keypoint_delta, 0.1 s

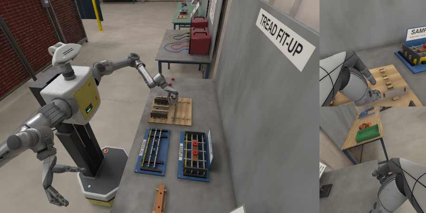R -349 644 284, 78 62 -10, -35 29 -89, 104, tips 9 -10 133, 25 112 135, 7 113 135, -11 113 131. L 80 866 1018, 1 87 -50, -99 7 9, 5, tips 16 -35 135, 17 -66 136, 7 -47 80, -11 -43 71. Base. Camera 959, -2 66 75, 100 3 0

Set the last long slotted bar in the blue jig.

R500500500 L512518538504495493495495494t500501499i500500500m500500499r500500499 B500500500
